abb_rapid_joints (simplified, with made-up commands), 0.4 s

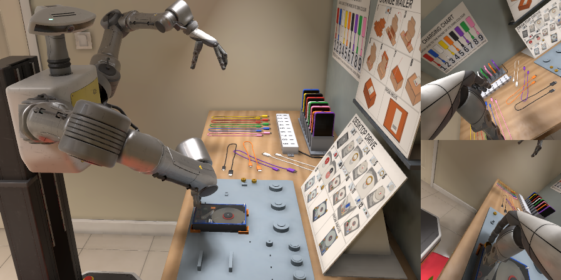R joints 90 70 -113 116 -48 23 120, 469 -125 50, 0 4 -100, 10 99 4, 1, tips 18 38 123, 19 62 124, 7 48 68, -11 46 60. L joints 61 119 -36 137 100 -65 47, 452 419 335, 0 0 -100, -100 0 0, 104, tips 9 10 133, 25 -112 135, 6 -113 135, -11 -113 131. Torso joints 642. Base. Camera 605 -1133 662, -9 92 -38, 100 9 -2
T_ROB_R: MoveAbsJ [89.9,70.2,-113.2,115.5,-47.8,22.7,119.9], v10, fine, tool0;
T_ROB_R: g_MoveTo 0.8;
T_ROB_R: Set_thumb [17.6,38.1,122.6];
T_ROB_R: Set_index [19.2,62.0,123.9];
T_ROB_R: Set_middle [7.3,48.3,68.3];
T_ROB_R: Set_ring [-11.2,46.4,60.1];
T_ROB_L: MoveAbsJ [61.1,119.2,-35.7,136.7,99.9,-65.1,47.3], v10, fine, tool0;
T_ROB_L: g_MoveTo 103.7;
T_ROB_L: Set_thumb [8.8,9.9,133.1];
T_ROB_L: Set_index [24.9,-112.5,134.8];
T_ROB_L: Set_middle [6.5,-112.6,135.3];
T_ROB_L: Set_ring [-11.4,-113.3,131.3];
Set_torso [642.1];
Set_base [0.0,0.0,0.0];

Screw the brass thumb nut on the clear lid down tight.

T_ROB_R: MoveAbsJ [85.7,68.5,-106.9,111.1,-44.1,34.0,106.8], v80, fine, tool0;
T_ROB_R: g_MoveTo 2.2;
T_ROB_R: Set_thumb [17.6,37.1,122.6];
T_ROB_R: Set_index [19.0,62.5,124.0];
T_ROB_R: Set_middle [7.3,47.8,68.7];
T_ROB_R: Set_ring [-11.2,45.9,60.4];
T_ROB_L: MoveAbsJ [61.1,119.2,-35.7,136.7,99.9,-65.1,47.4], v10, fine, tool0;
